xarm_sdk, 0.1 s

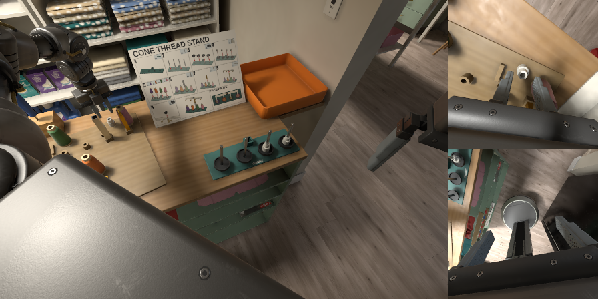R 362 -136 1269, 0 0 -100, 0 -100 0, 110. L 407 744 940, 1 5 -100, 94 -33 0, 36. Base. Head 29 54. Camera 114 36 1524, 51 29 -81, 49 -87 0
right.set_servo_cartesian([362.2, -136.3, 1269.2, -179.9, -0.1, 0.0])
right.set_gripper_position(850)
left.set_servo_cartesian([407.5, 744.4, 940.4, -179.8, -3.1, 70.9])
left.set_gripper_position(275)
base.move(0.0, 0.0, 0.0)
head.move(29.3, 54.2)

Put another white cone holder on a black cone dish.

right.set_servo_cartesian([362.3, -136.3, 1269.1, -179.9, -0.1, 0.0])
left.set_servo_cartesian([407.6, 744.6, 939.1, -179.8, -3.2, 70.9])
base.move(-0.1, 0.0, 0.0)
